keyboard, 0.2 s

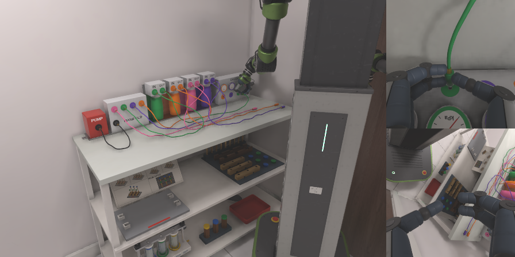R 675 441 1224, -64 77 6, -76 -64 12, 22, tips 0 -20 129, 12 19 131, -12 19 130. L 306 538 1766, -10 97 20, -89 0 -45, 5, tips 0 9 127, 12 -13 130, -12 -13 131. Base. Camera 591, -1 40 92, 100 4 0

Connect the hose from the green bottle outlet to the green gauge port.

R> x1 L> a5 w7 x5
